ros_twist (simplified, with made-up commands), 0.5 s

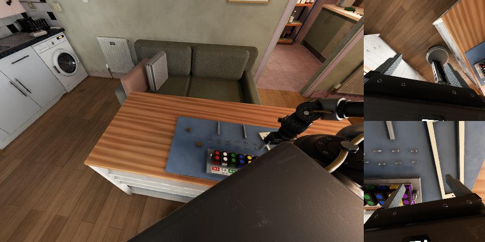R 196 -624 102, 0 1 -100, -45 -89 0, 104. L 463 431 569, 0 0 -100, 0 -100 0, 110. Base. Head -29 50. Camera 118 -38 740, 57 -31 -76, -48 -88 0

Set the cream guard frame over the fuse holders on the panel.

right_twist: {linear: {x: -0.061, y: -0.141, z: -0.039}, angular: {x: -0.01, y: 0.00, z: 0.09}}
right_gripper: {position: 0.104}
left_twist: {linear: {x: 0.000, y: 0.000, z: 0.000}, angular: {x: 0.00, y: 0.00, z: 0.00}}
left_gripper: {position: 0.110}
cmd_vel: {linear: {x: 0.000, y: 0.000}, angular: {z: 0.000}}
head: {pan: 0.00, tilt: 0.00}
